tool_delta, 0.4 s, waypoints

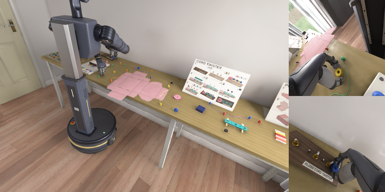R -320 692 1710, 0 100 0, 67 0 74, 23, tips 15 27 124, 24 65 126, 7 65 125, -10 41 59, -22 40 54. L -379 709 1307, 0 100 0, -62 0 78, 36, tips 15 -21 124, 24 -72 126, 6 -72 125, -10 -40 66, -21 -39 59. Base. Camera 723, 5 59 81, 100 -8 0

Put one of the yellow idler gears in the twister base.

R500500500500500500508t500495500i500505500m500504500r500500501l500500501 L500500500500500500482t500491500i500510500m500509499r500500500l500500500
